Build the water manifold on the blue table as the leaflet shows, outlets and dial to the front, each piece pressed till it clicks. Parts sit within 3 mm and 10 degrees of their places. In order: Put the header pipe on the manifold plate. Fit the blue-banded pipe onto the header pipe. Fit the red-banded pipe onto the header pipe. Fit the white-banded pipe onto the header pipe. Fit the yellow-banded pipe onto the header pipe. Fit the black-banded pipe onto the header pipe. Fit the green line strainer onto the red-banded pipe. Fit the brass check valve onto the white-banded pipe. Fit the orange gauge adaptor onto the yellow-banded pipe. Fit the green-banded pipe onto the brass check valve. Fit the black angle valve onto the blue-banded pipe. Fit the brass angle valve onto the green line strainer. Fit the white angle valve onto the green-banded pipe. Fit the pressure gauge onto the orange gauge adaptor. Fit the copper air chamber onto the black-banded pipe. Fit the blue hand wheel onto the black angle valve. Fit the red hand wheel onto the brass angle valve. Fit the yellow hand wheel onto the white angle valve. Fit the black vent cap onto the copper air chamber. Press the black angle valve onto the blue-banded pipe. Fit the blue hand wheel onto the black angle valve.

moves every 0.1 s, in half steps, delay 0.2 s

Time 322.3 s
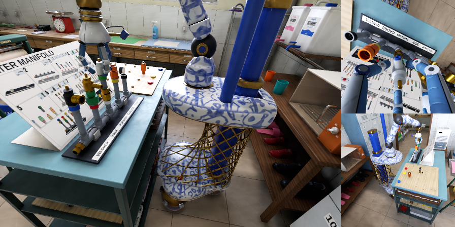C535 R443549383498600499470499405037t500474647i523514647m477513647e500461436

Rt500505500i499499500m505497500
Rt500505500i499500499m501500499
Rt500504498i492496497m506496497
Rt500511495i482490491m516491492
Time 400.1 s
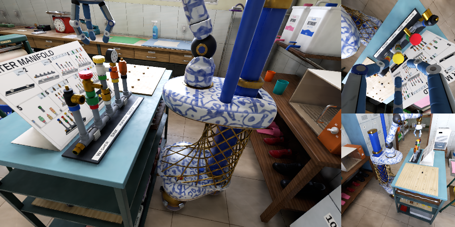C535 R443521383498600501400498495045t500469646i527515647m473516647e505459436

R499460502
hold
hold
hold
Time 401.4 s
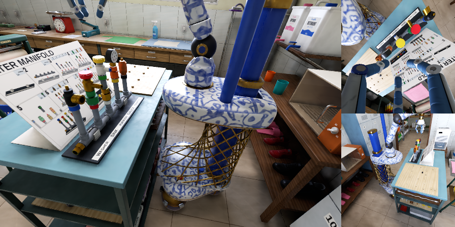C535 R437508393501600502401501483045t500469646i527515647m473516647e503460436

R464506627499462497500e499500521
R471506636496460499500e503500522
R482502642496458499500e504500523
R492498644497458501500e505500521
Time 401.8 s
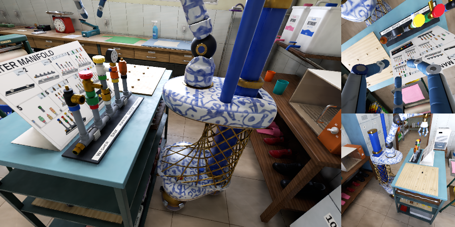C535 R428510418504600501409504459045t500469646i527515647m473516647e503461440

R501496643497460503500e508500520
R509494639499462504500e508500520
R518492630501462504500e508500520
R524490615501466504500e509500516
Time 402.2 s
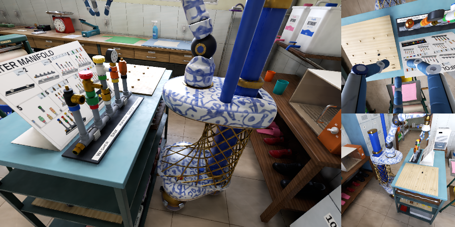C535 R426510449504600498426502433045t500469646i527515647m473516647e504461445

R526488599503470503500e508500514
R525490582503474503500e507498511
R523492566503480503500e505498508
R518494545504486501500e504500506
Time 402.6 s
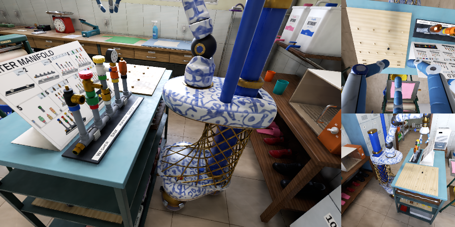C535 R431508474501600498445499417045t500469646i527515647m473516647e505461449

R509496522502492501500e501500503
hold
R501500503
hold
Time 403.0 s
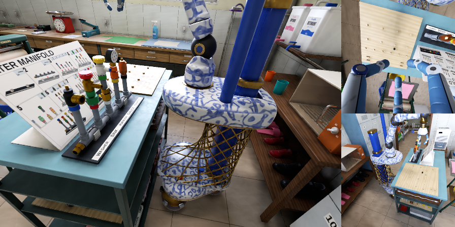C535 R435506485500600500455500411045t500469646i527515647m473516647e506461451

hold
R496526501
R490556503
R487580506
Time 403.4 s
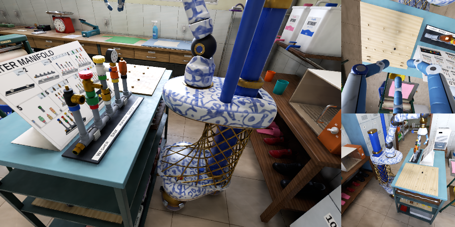C535 R435507485500600500455500411045t500469646i527515647m473516647e506461451

R485592505
R485602507
R485602507
R484604509
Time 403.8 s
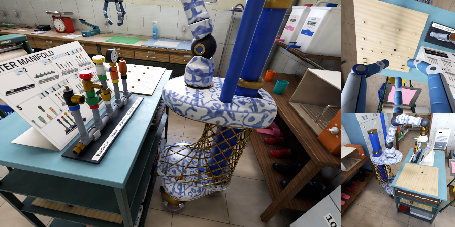C535 R432525487500600500455500411045t500469646i527515647m473516647e505461451

R484600509
R485602507
R485604507
R485602507
